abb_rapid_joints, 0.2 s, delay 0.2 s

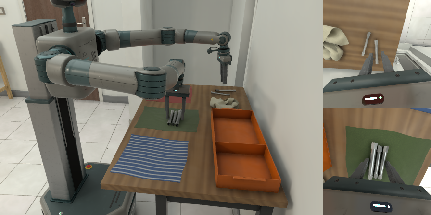R joints 90 19 -97 104 88 -83 -2, 547 -15 19, 0 0 -100, -100 3 0, 64. L joints 90 33 -88 50 -94 85 -150, 811 384 73, 10 1 -99, -22 98 -1, 30. Torso joints 633. Base. Camera 639 -1117 625, -13 88 -45, 99 14 -1
T_ROB_R: MoveAbsJ [89.9,18.7,-97.4,104.4,88.1,-82.9,-2.2], vmax, fine, tool0;
T_ROB_R: g_MoveTo 64.2;
T_ROB_L: MoveAbsJ [89.9,32.9,-88.3,49.6,-93.5,85.4,-150.4], vmax, fine, tool0;
T_ROB_L: g_MoveTo 30.0;
Set_torso [632.9];
Set_base [0.0,0.0,0.0];

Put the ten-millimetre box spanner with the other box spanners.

T_ROB_R: MoveAbsJ [89.9,18.7,-97.4,104.3,88.1,-83.0,-2.3], vmax, fine, tool0;
T_ROB_R: g_MoveTo 59.7;
T_ROB_L: MoveAbsJ [87.8,27.8,-88.2,38.4,-93.0,83.5,-163.4], vmax, fine, tool0;
Set_base [0.0,0.2,0.0];
